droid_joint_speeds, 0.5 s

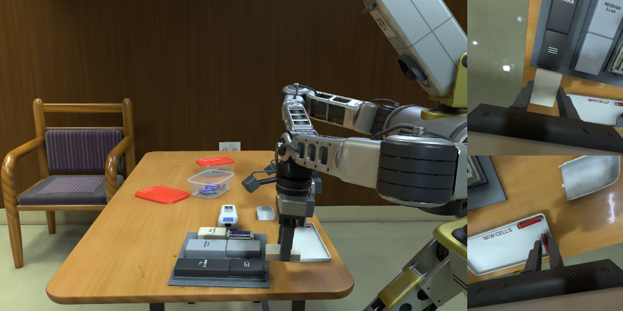R joints 104 49 -112 135 -91 76 95, 301 -160 24, 0 0 -100, -18 -98 0, 14. L joints 99 31 -99 111 91 -82 71, 405 75 64, 10 -2 -99, -16 -99 0, 45. Torso joints 228. Base. Camera 593 825 438, -11 -97 -23, -99 12 0

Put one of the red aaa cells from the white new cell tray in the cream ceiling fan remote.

[-0.02, -0.05, 0.01, -0.02, -0.01, -0.01, 0.04, 0.87, 0.00, 0.00, 0.00, 0.00, 0.00, 0.00, 0.00, 0.68, 0.000, 0.000, 0.000, 0.000]
